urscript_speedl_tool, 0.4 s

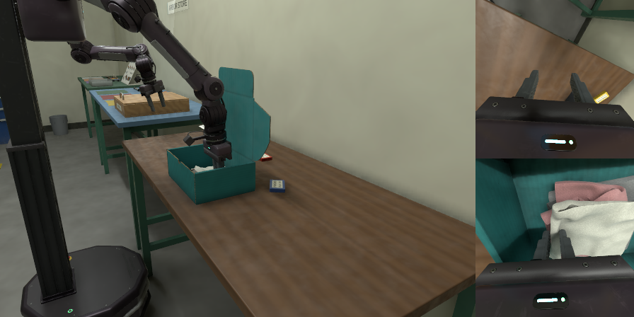R -59 401 971, 8 100 4, -48 0 88, 16. L -397 283 1604, 21 97 11, 63 -22 74, 55. Base. Camera 446, 0 33 94, 100 0 0

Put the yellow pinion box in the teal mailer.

speedl(in_tool([0.000, -0.035, -0.006, 0.00, 0.00, 0.00]), a=5) # right
rq_move(219) # right
speedl(in_tool([0.000, 0.000, 0.000, 0.00, 0.00, 0.00]), a=5) # left
rq_move(127) # left
set_base([0.000, 0.000, 0.000])
